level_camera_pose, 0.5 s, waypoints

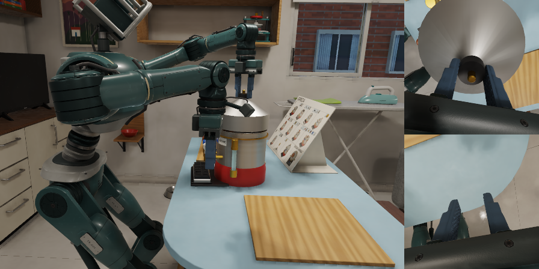R 26 237 697, 0 100 -1, -13 -1 -99, 34. L 150 112 1069, 0 100 0, 80 0 -60, 35. Base. Camera 428, 0 24 97, 100 -2 0
R506559424500600499487499401034 L537528517500600500580500440035 B500500500

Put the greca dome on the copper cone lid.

L537533517500600500580500440026
